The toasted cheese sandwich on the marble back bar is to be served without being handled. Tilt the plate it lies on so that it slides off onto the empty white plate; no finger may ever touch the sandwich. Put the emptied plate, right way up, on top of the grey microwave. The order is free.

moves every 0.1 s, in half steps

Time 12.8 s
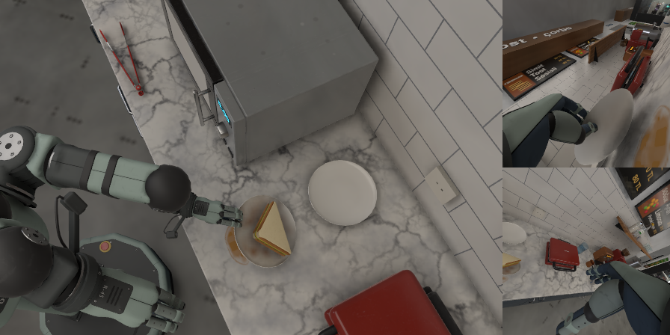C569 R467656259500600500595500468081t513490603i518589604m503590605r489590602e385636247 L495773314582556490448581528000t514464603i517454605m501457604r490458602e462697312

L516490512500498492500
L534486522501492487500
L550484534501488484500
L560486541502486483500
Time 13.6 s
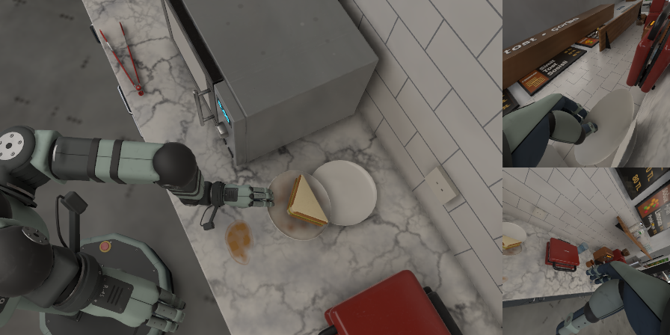C569 R467656259500600500595500468081t513490603i518589604m503590605r489590602e385636247 L517770328589544507455587521000t514464603i517454605m502457604r489458602e464698325

L564504534506476500500
L558500528506478503500t503464476
L549492520506482503500
L530488508503488503500
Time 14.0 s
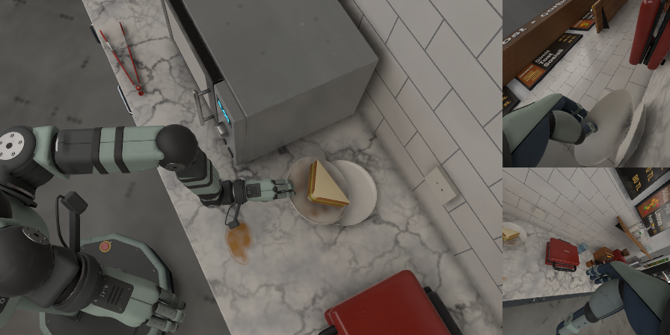C569 R467656259500600500595500468081t513490603i518589604m503590605r489590602e385636247 L531771335586546522451585517000t513464603i517454605m502457604r489458602e464699334

L510490501
hold
hold
hold
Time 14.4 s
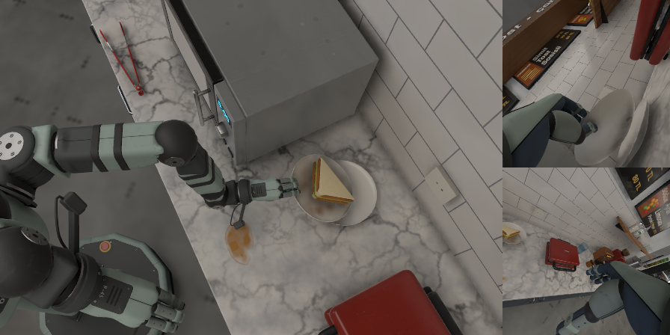C569 R467656259500600500595500468081t513490603i518589604m503590605r489590602e385636247 L532770335585547524449585516000t513464603i517454605m502457604r489458602e464698336

hold
L503496500502500507500
L507492501504500517500
L511484499502500521500t502465476r502508496
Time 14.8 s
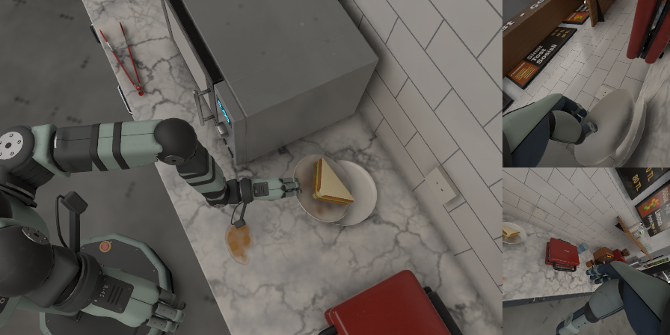C569 R467656259500600500595500468081t513490603i518589604m503590605r489590602e385636247 L534770335582552525444581517000t513464603i517454605m502457604r489458602e463695336

L513480498500500521500
L514476499498498520500
L513474501498498520500
L513472501499500518500
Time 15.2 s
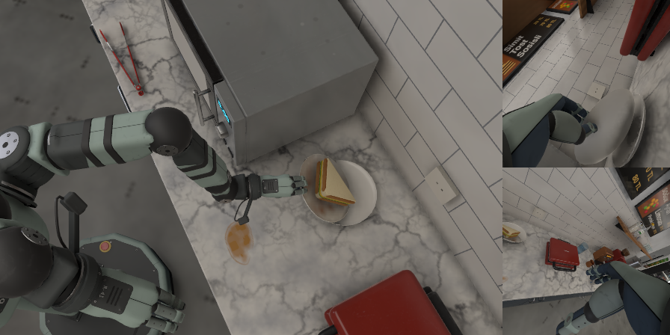C569 R467656259500600500595500468081t513490603i518589604m503590605r489590602e385636247 L537767336572565525431571516000t513464603i517454605m502457604r490458602e462686337

L514474499499500516500
L513476498499500513500
L511476499501500511500
L511476499501500511500
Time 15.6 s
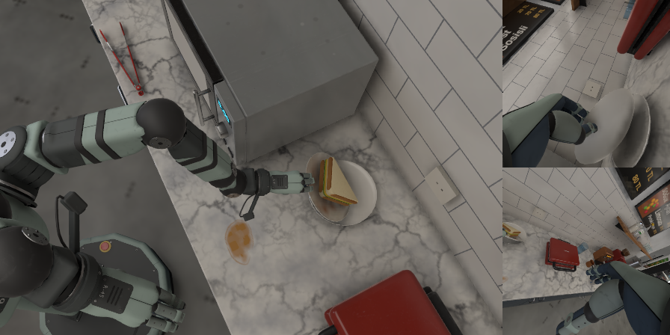C569 R467656259500600500595500468081t513490603i518589604m503590605r489590602e385636247 L540763336564573524423562516000t513464603i517454605m502457604r490458602e460679337

L513476498499500513500
L513478498499500513500
L511478499499500513500
L511478499501500511500t501465477m502511493r501508495
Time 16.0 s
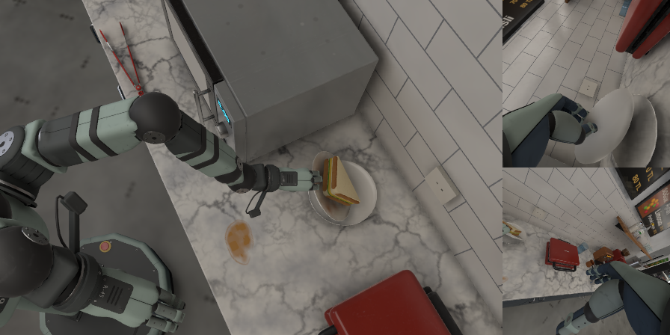C569 R467656259500600500595500468081t513490603i518589604m503590605r489590602e385636247 L543759336556580524417554515000t513464603i517454605m502457604r490458602e458674337

L510482498500500508500
L504488498500498506500
Lm499508496
hold
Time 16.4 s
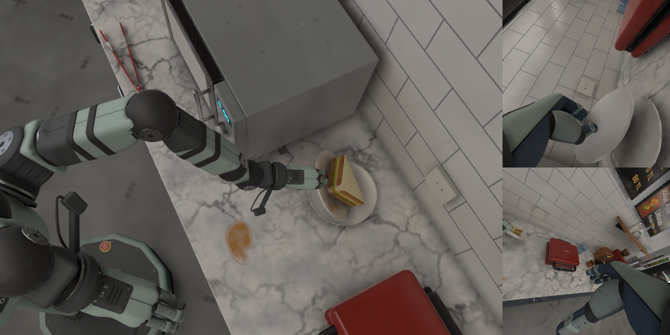C569 R467656259500600500595500468081t513490603i518589604m503590605r489590602e385636247 L545758336551583524414549515000t513465603i517454605m506457605r490458602e458673337

hold
Lm500509494
hold
L494494497
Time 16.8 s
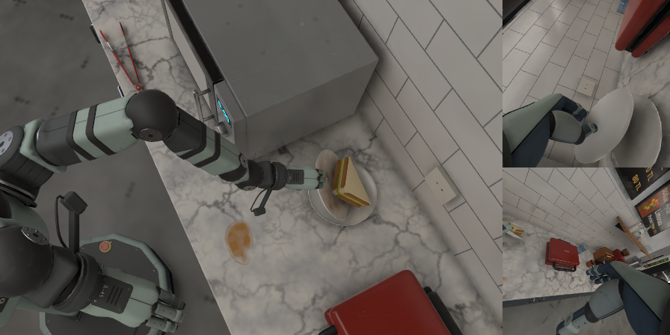C569 R467656259500600500595500468081t513490603i518589604m503590605r489590602e385636247 L545758336551583524414549515000t513464603i517454605m505457605r490458602e458673337

Lm498508496
hold
hold
L486496498m499509494
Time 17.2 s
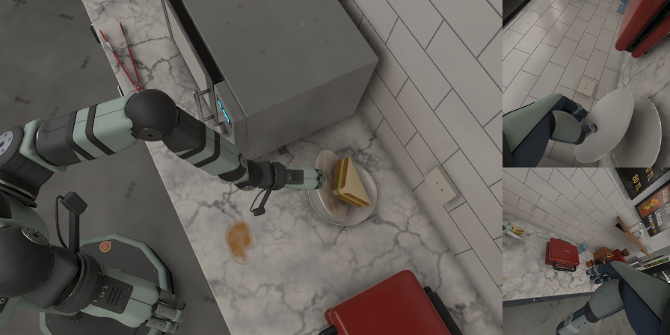C569 R467656259500600500595500468081t513490603i518589604m503590605r489590602e385636247 L544757336551583524414549515000t513464603i517454605m504456605r490458602e457672337

L474494496
L466494496t502466478m501510494
L460492496m503511493
L456494498
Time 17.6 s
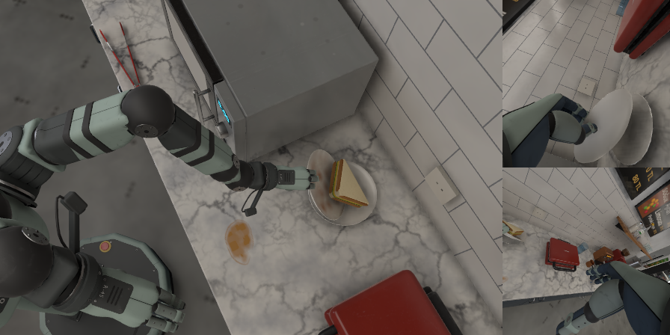C569 R467656259500600500595500468081t513490603i518589604m503590605r489590602e385636247 L538757335551582524414549515000t513464603i517454605m503457604r490458602e456669338

L455492497m501510494
L453492495
L450490495
L450486495m503511494
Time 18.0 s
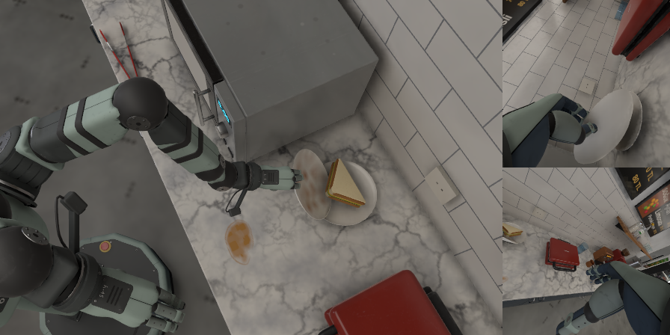C569 R467656259500600500595500468081t513490603i518589604m503590605r489590602e385636247 L529756335551582524414549515000t513464603i517454605m501457604r490458602e454665339

L447478496
L450464495
L459450495500502497500
L477434493504502487500
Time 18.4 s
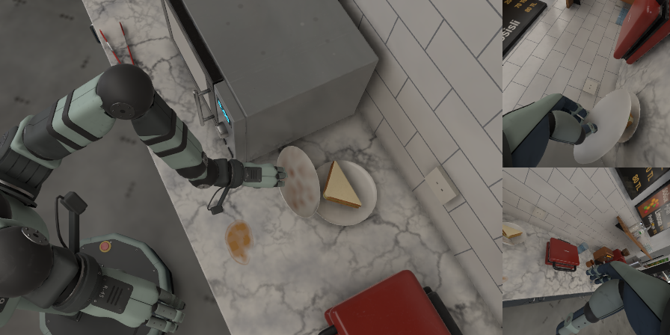C569 R467656259500600500595500468081t513490603i518589604m503590605r489590602e385636247 L519750335552582524415550515000t513464603i517454605m501457604r490459601e448658341

L494422489507502477500e476470503
L501412493510500471500
L501404501511498467500
L497400516510496466500
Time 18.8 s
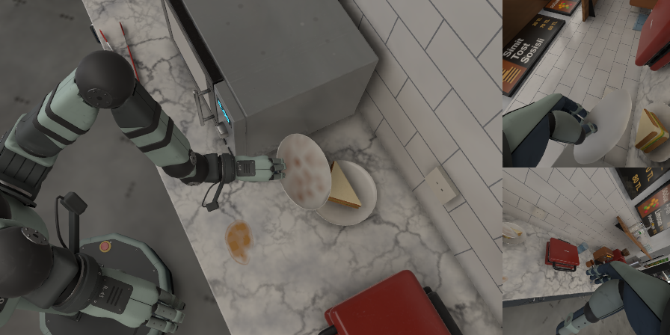C569 R467656259500600500595500468081t513490603i518589604m503590605r489590602e385636247 L520732334566569528425564518000t513465603i517454605m501457604r490459601e442651343

L491402527508494467500t501466478i498526485m503511493r500507496
L484410542506492470500
L481418553504490471500
L478428563502486474500i498525485m501510494
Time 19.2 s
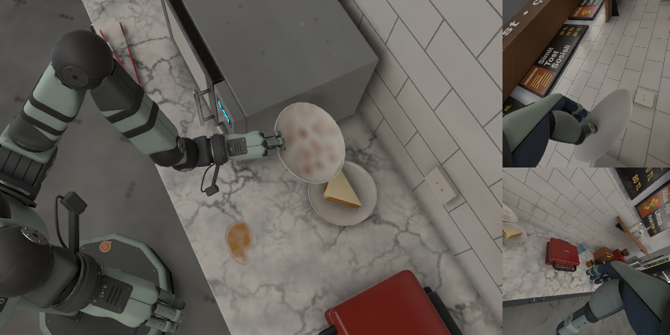C569 R467656259500600500595500468081t513490603i518589604m503590605r489590602e385636247 L518712343578552535440578517000t512465603i518455605m503457604r488458602e434645348

L475434572500486479500
L470446581498484482500t501465477m500508495r503507497
L469452582498484485500m497504498
L466466588495484487500
